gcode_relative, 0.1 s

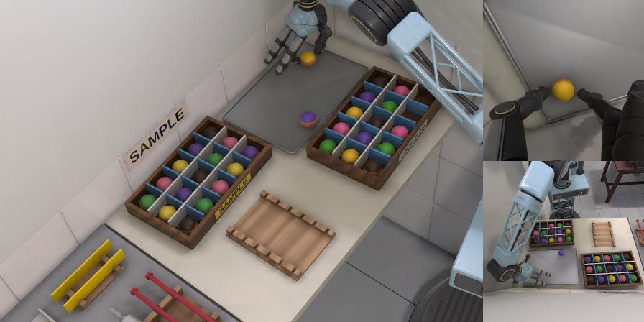R 806 -349 40, 3 7 -100, 50 86 7, 53, tips 0 -40 176, 30 122 160, 0 37 178, -30 121 160. Base. Camera 39 1065 1508, 39 -51 -77, -87 -48 -13

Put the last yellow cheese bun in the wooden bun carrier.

G91 G1 X0.0 Y0.0 Z0.0 A0.0 B0.0 C0.0 S44.1
M100 (thumb) 0.0 1.1 0.0
M100 (middle) 0.0 -1.3 0.0
